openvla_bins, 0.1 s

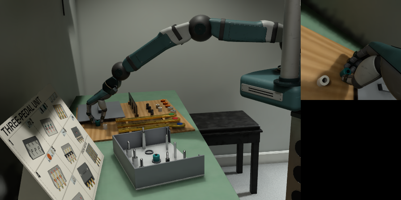R -223 86 1417, 5 96 26, -98 -1 21, 13, tips 14 31 124, 24 60 126, 6 59 125. Base. Camera 1261, -4 -96 -27

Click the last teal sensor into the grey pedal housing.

128 120 125 128 128 128 0 128 128 128 128 128 128 128 128 128 128 128 128
